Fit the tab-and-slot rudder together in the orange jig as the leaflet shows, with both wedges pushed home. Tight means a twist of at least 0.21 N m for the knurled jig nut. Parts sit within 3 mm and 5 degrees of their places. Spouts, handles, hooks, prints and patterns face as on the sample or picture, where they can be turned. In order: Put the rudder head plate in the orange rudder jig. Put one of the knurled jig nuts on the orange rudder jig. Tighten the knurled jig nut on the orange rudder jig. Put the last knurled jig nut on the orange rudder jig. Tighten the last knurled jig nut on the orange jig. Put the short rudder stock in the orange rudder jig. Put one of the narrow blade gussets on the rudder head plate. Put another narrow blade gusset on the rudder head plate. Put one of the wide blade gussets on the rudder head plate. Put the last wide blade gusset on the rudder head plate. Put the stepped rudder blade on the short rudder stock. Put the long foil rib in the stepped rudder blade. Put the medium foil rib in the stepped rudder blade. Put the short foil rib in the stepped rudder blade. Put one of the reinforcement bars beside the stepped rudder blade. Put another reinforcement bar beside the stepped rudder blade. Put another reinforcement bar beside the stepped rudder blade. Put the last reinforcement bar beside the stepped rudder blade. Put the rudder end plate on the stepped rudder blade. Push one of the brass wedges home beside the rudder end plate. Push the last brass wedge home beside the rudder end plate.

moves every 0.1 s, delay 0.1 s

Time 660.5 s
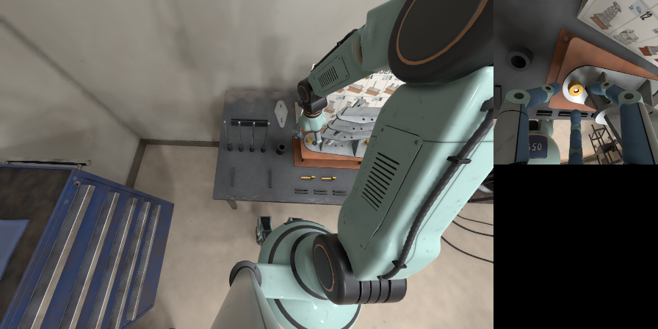C569 R567651340529596495594471484053t500465646i530517647m470517646e552522290

R500500500
hold
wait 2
R500502500500495500500t500509500i496497500m504498500
R501503500500490500500
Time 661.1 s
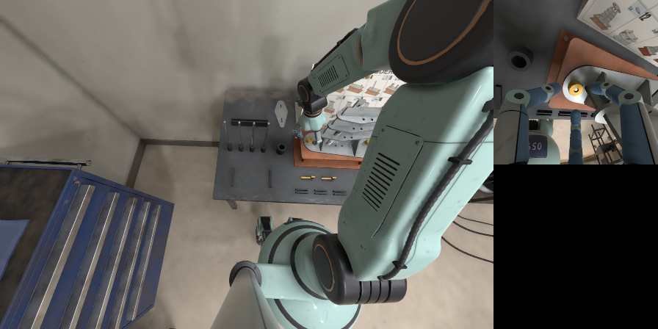C569 R567651340529596495594471484053t500465646i530517647m470517646e552522290

R502504499500486500500t500504500i495497500m504498500
R503505499500484500500t500503500i495498500m504498500
R503506499500483500500i496498500m504498500
R503506499500483500500t500500501i499500500m501499500
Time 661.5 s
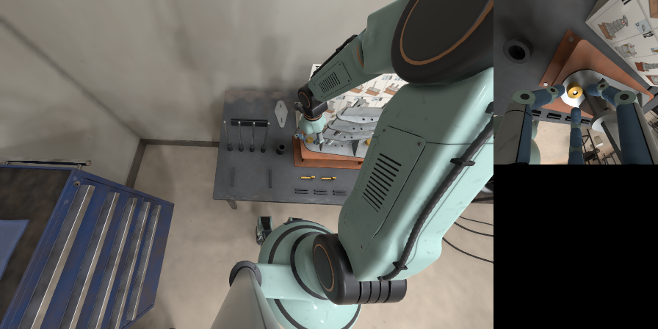C569 R568653340529596501596471505040t500473646i524514647m475515646e552521289

R502507499500484500500t500505499i493496498m506496498
R502508499500487500500t500501500i499499500m502499500
R501509500500491500500t500506498i492495497m507496498
R500508500500494500500t500499500i502501500m499500501
